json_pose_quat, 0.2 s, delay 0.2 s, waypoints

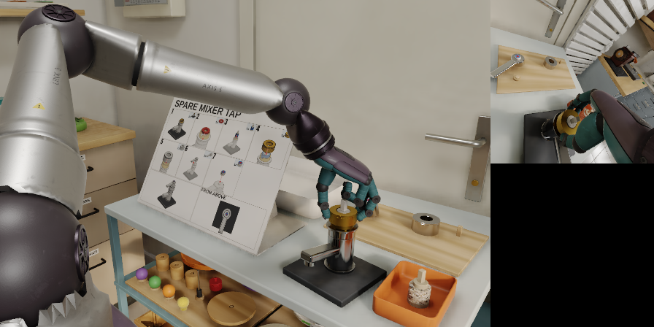R 600 -22 129, 0 1 -100, 68 -73 -1, 43, tips 16 17 124, 24 75 126, 6 75 125, -10 42 56, -22 42 51. Base. Camera -39 -345 462, 71 62 -32, 66 -75 -1
{"arm": {"position": [0.600, -0.022, 0.129], "rotation": [0.006, -0.931, -0.366, 0.000], "gripper": 0.043, "thumb": [0.016, 0.017, 0.124], "index": [0.024, 0.075, 0.126], "middle": [0.006, 0.075, 0.125], "ring": [-0.010, 0.042, 0.056], "little": [-0.022, 0.042, 0.051]}, "base": [0.000, 0.000, 0.000]}

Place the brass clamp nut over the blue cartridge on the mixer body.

{"arm": {"position": [0.600, -0.021, 0.128], "rotation": [0.000, -0.996, -0.094, 0.001], "gripper": 0.028, "thumb": [0.018, 0.035, 0.121], "index": [0.023, 0.065, 0.124], "middle": [0.006, 0.067, 0.123], "ring": [-0.010, 0.041, 0.057], "little": [-0.021, 0.041, 0.052]}}
